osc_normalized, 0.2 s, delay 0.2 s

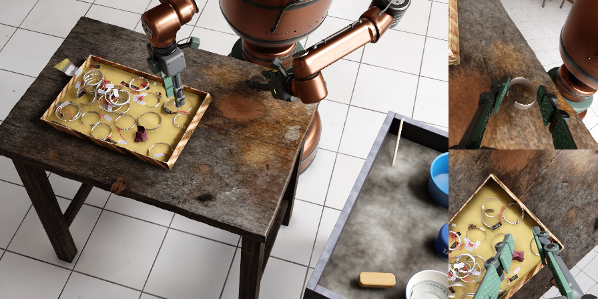R 367 -545 159, 5 6 -100, 99 16 6, 37. L 334 -247 45, -80 -14 -58, -17 99 0, 53. Camera 1446 -956 1459, -53 28 -80, 46 89 0

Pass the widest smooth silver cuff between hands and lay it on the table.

[-0.068, -0.158, -0.065, -0.017, 0.024, -0.219, 0.62, 0.001, 0.001, -0.004, 0.001, 0.007, -0.001, 0.31]
